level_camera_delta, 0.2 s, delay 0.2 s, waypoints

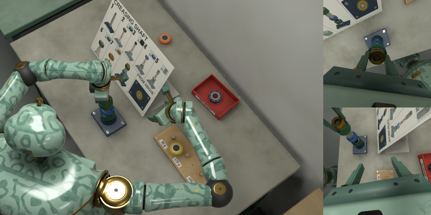R 19 1558 740, -40 81 42, 72 0 69, 80. L -188 1566 791, 1 100 1, 0 1 -100, 42. Base. Camera 1760, 2 90 43, 100 -2 0

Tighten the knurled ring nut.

R500500501500500500500 L499501500501564502491 B500500500
